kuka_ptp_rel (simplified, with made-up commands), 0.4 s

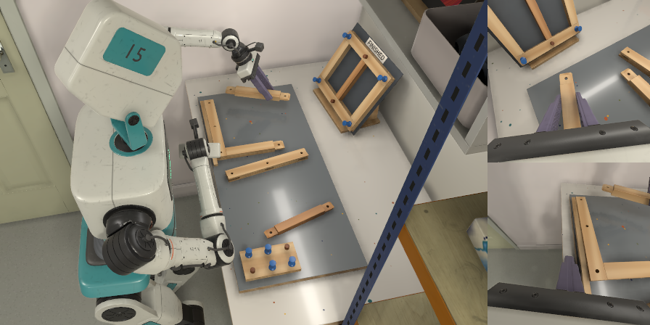R joints 39 -14 -79 99 -149 75 12, 244 295 25, 8 64 -77, 99 -13 0, 0. L joints 57 87 -64 92 -81 51 -20, 517 494 84, 53 -20 -83, -34 -94 1, 35. Torso joints 319. Base. Camera 213 -773 1230, 10 63 -77, 99 -16 0

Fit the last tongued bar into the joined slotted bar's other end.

L: PTP_REL {A1 -3.04, A2 6.39, A3 -1.91, A4 8.00, A5 -12.41, A6 -6.56, A7 25.13}
L: GRIP(25.2)
